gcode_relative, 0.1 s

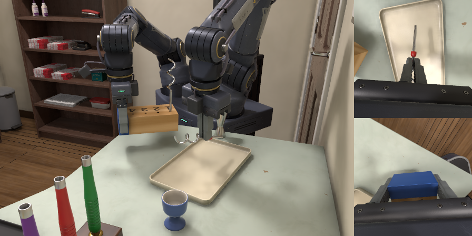R 496 211 884, 0 -1 -100, -37 -93 1, 80. L 368 411 893, -12 -9 -99, -16 98 -7, 4. Camera 808 923 1216, -53 -76 -39, -82 57 0

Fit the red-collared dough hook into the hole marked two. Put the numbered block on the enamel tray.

T1 G91 G1 X-4.2 Y-1.2 Z5.6 A0.1 B-0.2 C-6.0 S69.9
T2 G91 G1 X2.4 Y-1.6 Z11.6 A-0.6 B-5.4 C-2.3 S0.1
